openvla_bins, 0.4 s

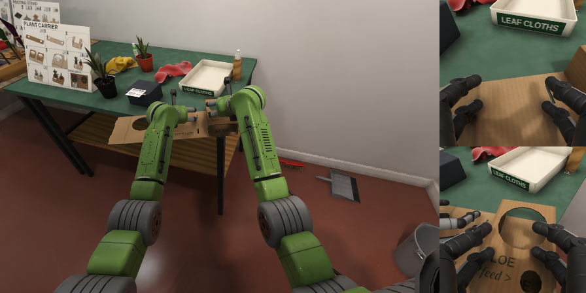R 1 -154 784, -31 -14 94, 93 -25 26, 50, tips 18 -33 146, 18 33 146, -18 32 146, -18 -33 147. L -160 -140 864, 5 -19 98, 100 5 -5, 80, tips 18 48 146, 18 -48 147, -18 -48 146, -18 48 146. Base. Head -6 45. Camera 1407, 0 -70 -71

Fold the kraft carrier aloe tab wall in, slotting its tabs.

128 135 136 127 128 128 101 128 128 128 128 128 128 128 128 128 128 128 128 128 128 128 128 128 128 163 128 128 128 128 128 128 128 129 128 128 128 128 128 128 128 128 128
